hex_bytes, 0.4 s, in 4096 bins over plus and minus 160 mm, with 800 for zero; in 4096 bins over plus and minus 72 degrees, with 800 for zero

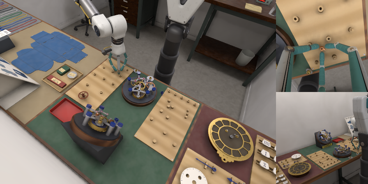R -66 666 668, 0 100 0, -14 0 99, 21, tips 0 -17 199, 15 8 200, -15 9 200. Camera 1547, 6 79 61, 100 -8 0

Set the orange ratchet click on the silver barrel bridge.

8027FE81B800800800E378008218007EA7F88058107F6803
